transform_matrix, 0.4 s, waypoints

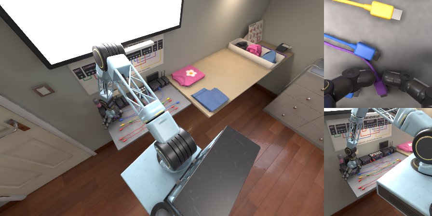R 710 32 4, -1 3 -100, 4 100 3, 10, tips 0 -16 158, 30 125 157, 0 17 160, -30 120 161. Base. Camera -9 150 994, 41 -42 -81, -72 -69 0
matrix: -0.999 0.041 -0.013 0.710 0.041 0.999 0.026 0.032 0.014 0.025 -1.000 0.004; gripper: 0.010; thumb: 0.000 -0.016 0.158; index: 0.030 0.125 0.157; middle: 0.000 0.017 0.160; ring: -0.030 0.120 0.161
base: 0.000 0.000 0.000

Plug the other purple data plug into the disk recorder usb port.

matrix: -0.999 0.041 -0.013 0.711 0.040 0.999 0.027 0.033 0.014 0.026 -1.000 0.003; gripper: 0.000; thumb: 0.000 -0.010 0.154; index: 0.030 0.112 0.167; middle: 0.000 0.003 0.154; ring: -0.030 0.111 0.168
